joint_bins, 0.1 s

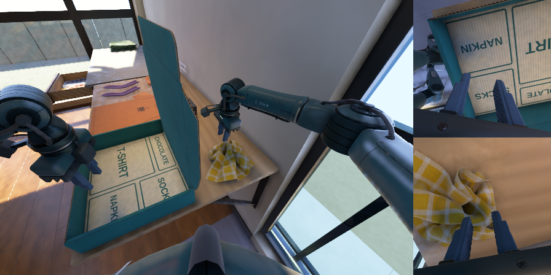R joints 84 14 -89 61 -98 78 -69, 602 -67 922, 14 7 -99, 88 44 15, 28. L joints 66 73 -58 130 -91 100 144, 346 292 998, 5 0 -100, 100 0 5, 34. Torso joints 404. Base. Head 0 41. Camera 113 0 1340, 75 0 -66, 0 -100 0

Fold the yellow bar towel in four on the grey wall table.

128 127 127 126 128 128 113 65 128 128 128 128 128 128 128 79 128 128 128 128 128 128
